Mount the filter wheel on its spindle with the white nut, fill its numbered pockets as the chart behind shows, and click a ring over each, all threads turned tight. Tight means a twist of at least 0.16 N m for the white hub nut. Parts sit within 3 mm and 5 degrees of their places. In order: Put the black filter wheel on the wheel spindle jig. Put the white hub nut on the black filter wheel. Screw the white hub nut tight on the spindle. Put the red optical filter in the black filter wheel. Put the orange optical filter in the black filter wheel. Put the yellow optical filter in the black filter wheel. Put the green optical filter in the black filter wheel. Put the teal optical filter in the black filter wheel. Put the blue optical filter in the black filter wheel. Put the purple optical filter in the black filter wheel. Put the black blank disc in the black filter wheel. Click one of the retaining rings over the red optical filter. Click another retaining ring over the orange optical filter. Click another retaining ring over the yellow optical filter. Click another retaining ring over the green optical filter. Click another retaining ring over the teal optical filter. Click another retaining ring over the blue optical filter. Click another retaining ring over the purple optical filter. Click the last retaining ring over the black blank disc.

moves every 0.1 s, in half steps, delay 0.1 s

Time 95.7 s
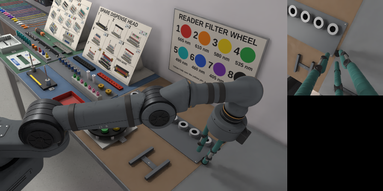C536 R554670389484598514594510532038e508607374

R500500500
hold
hold
R500506500500500502500
hold
hold
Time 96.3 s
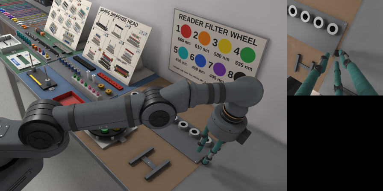C536 R554670389484598514594511532038e508607374

R500500498500500500500
R500500498
hold
hold
hold
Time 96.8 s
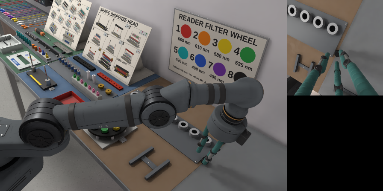C536 R554670389484598514594511532038e508607374

hold
hold
hold
R500498500
R500496500
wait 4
R502512500e499492506
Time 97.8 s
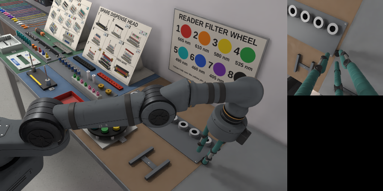C536 R554670389484598514594511532038e508606374

R504516501502500500500e497490506
Re498494502
hold
R500498498
hold
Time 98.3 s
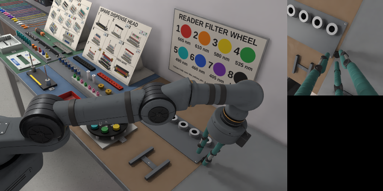C536 R554672389484597515594511532038e508605375

hold
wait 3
R500498500
hold
R500498500
R500498500
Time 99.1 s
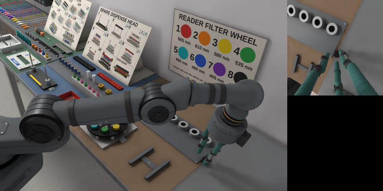C536 R554672389484598515594510532038e508605374

R500498500
R500498500e498508500
Re500512500
hold
hold
